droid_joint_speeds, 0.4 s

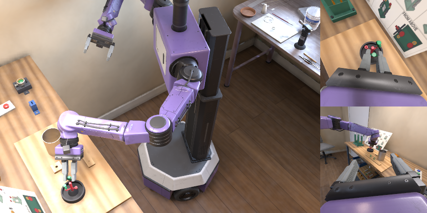R joints 109 73 68 140 40 -5 32, 411 -29 1109, 35 94 -7, 89 -30 35, 94. L joints 97 58 78 86 15 116 62, 590 483 969, 16 64 -75, 96 -27 -3, 21. Torso joints 721. Base. Camera 421 1201 2181, -15 -62 -77, -97 22 1

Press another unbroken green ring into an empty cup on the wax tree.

[0.01, 0.02, -0.01, 0.01, 0.00, 0.00, 0.00, 0.00, 0.05, 0.01, -0.01, 0.02, -0.01, 0.05, -0.04, 0.84, 0.001, 0.000, 0.000, 0.000]
